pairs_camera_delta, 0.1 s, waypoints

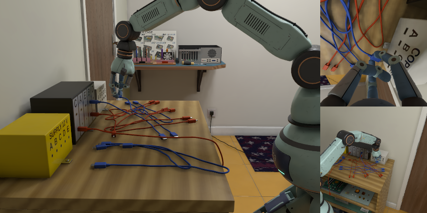R -164 -50 1232, -18 93 33, -91 -28 30, 22, tips 0 28 102, 11 2 148, -17 4 151. Base. Camera 1160, -1 -96 -26

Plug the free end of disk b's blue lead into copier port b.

position x=-8 y=+9 z=-20 rotation rx=+0.8 ry=-4.8 rz=-1.3 grip=-15 thumb thumb_x=+0 thumb_y=+0 thumb_z=+0 index index_x=-12 index_y=+0 index_z=-5 middle middle_x=+14 middle_y=-3 middle_z=-5 | base forward=+0 left=+0 turn_left=+0.0
